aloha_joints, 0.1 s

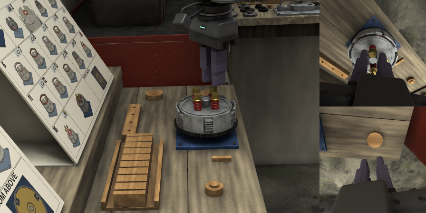R joints -17 3 0 104 -44 -87 30, 309 -201 120, 0 0 -100, 26 -97 0, 17. L joints 2 0 -37 87 -37 -88 -71, 324 -20 123, 0 0 -100, -58 81 0, 21. Torso joints 786. Base. Camera 374 922 468, 6 -92 -40, -100 -4 -5
[0.033, -0.007, -0.646, 1.517, -0.641, -1.541, -1.232, 0.23, -0.290, 0.044, -0.009, 1.820, -0.775, -1.513, 0.531, 0.18, 0.786, 0.000, 0.000, 0.000]

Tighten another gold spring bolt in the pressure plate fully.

[0.050, 0.008, -0.673, 1.479, -0.615, -1.500, -1.206, 0.23, -0.290, 0.044, -0.009, 1.820, -0.775, -1.512, 0.531, 0.18, 0.786, 0.000, 0.000, 0.000]
